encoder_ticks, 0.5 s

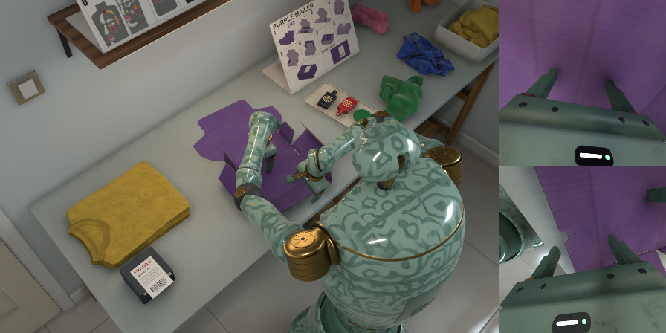R joints 78 17 -85 121 102 -126 52, 390 -21 42, 20 0 -98, 98 1 20, 90. L joints 75 1 -61 58 93 -119 -2, 591 26 15, 1 0 -100, -100 0 -1, 90. Torso joints 252. Base. Camera -279 664 1422, 50 -34 -80, -56 -83 0
2930,2247,1084,3420,3209,609,2643,90,2904,2061,1352,2706,3104,690,2023,90,252,0,0,2048

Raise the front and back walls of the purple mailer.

2928,2248,1087,3415,3207,610,2634,90,2889,2067,1345,2721,3073,717,2019,90,252,0,0,2048
